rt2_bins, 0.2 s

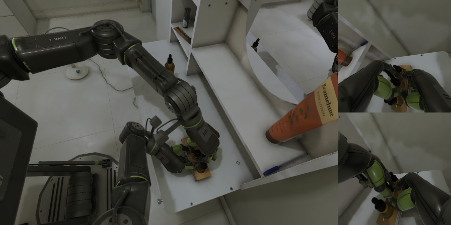R 567 -20 39, 87 14 -47, 16 -99 0, 7, tips 16 34 123, 16 65 124, 7 45 63, -10 43 56, -22 42 51. L 571 -22 69, 0 0 -100, -68 74 1, 27, tips 15 -26 125, 24 -68 126, 7 -68 125, -10 -39 63, -22 -40 56. Base. Camera 428 -161 594, 13 50 -86, 98 -19 4

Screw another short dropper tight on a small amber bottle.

0 128 128 128 128 128 128 255 128 128 128 128 128 128 128 128 128 128 128 128 128 128 128 128 129 128 128 129 187 184 128 128 128 128 128 128 128 128 128 128 128 129 128 128 128 128 128 128
